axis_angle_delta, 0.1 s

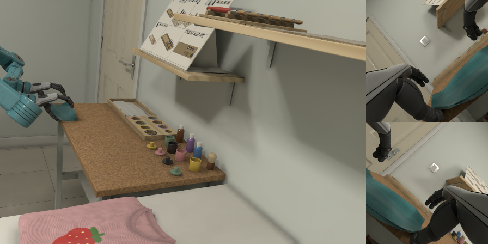R 487 -89 38, 71 0 -71, 71 0 71, 73, tips 15 1 125, 21 89 125, 4 90 125. L 487 100 38, 71 0 -71, -71 0 -71, 71, tips 15 -4 124, 21 -91 126, 4 -90 125. Base. Camera 199 -1621 563, 49 81 -32, 87 -47 15

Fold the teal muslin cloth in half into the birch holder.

right position: -0.2 0.0 -0.2; gripper: 6.6; thumb: 0.0 0.2 0.0; index: 0.0 -0.5 0.0; middle: 0.0 -0.5 0.0
left position: -0.2 0.0 -0.2; gripper: 6.3; thumb: 0.0 -0.5 0.0; index: 0.0 0.4 0.0; middle: 0.0 0.5 0.0
base: 0.0 0.0 0.0
